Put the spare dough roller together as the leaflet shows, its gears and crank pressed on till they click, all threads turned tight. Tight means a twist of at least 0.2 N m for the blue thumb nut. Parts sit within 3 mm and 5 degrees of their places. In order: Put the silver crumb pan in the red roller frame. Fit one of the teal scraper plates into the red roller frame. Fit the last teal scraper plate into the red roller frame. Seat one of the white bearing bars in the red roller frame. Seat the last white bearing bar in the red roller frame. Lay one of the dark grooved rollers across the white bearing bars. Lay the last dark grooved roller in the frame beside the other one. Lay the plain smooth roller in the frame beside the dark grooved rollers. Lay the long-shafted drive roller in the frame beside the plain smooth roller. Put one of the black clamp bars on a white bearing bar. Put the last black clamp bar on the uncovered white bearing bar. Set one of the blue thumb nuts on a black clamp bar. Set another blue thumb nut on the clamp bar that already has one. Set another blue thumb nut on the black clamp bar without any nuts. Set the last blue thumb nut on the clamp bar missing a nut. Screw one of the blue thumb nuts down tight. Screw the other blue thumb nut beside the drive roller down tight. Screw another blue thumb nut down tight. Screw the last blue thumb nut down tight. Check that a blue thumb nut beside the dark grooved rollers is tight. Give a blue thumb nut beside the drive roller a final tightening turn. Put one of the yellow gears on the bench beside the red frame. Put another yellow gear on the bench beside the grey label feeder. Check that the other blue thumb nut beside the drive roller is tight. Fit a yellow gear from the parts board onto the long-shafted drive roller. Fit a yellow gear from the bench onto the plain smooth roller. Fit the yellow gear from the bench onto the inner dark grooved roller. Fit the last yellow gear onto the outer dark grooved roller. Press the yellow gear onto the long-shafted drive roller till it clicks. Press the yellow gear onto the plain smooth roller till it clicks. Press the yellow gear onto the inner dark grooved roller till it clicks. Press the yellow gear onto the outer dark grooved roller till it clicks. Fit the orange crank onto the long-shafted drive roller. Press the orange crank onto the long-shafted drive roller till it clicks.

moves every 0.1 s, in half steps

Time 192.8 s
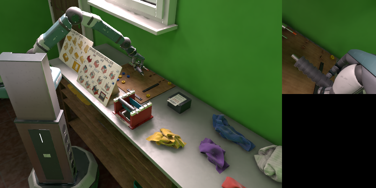C536 R499709615494600493593508537011t515529624i515566625m506544563e407606581

R504480367490510510500
R499484367486506513500
R497490367484498516500
R494496368483494522500
R491504369482488529500
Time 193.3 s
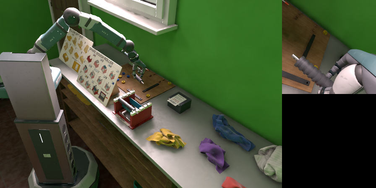C536 R498706581482597482592524532011t515529624i515566625m506544563e407603569

R489510370482482531500
R484516369485476535500
R480518372490474538500
R476524376495474538500
R472530388498476536500
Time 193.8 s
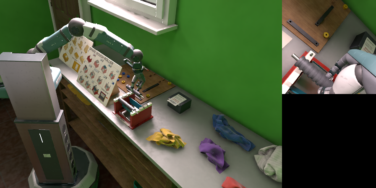C536 R492711545457583464569556546011t515529624i515566625m506544563e415613556

R474538416501480526500
R483540449503488515500
R491526479501494507500
R498510495
hold
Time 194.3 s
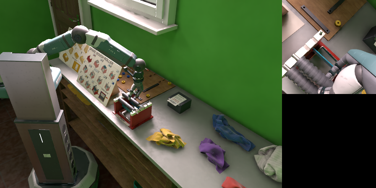C536 R488717535452579462559562552011t515529624i515566625m506544563e420621550

hold
R496504503501502503500
R495508504501502507500
R495512504
R499512502
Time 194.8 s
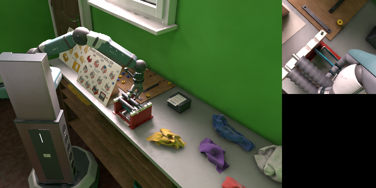C536 R488719535449577462558563551011t515529624i515566625m506544563e421623550

R501508498
R502504497
R502502497
R502500497
R501502498
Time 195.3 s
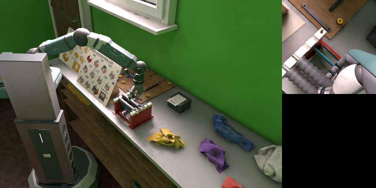C536 R488721535449577462558563551011t515529624i515566625m506544563e421624549

R500508500
R499512502
R498512503
hold
hold
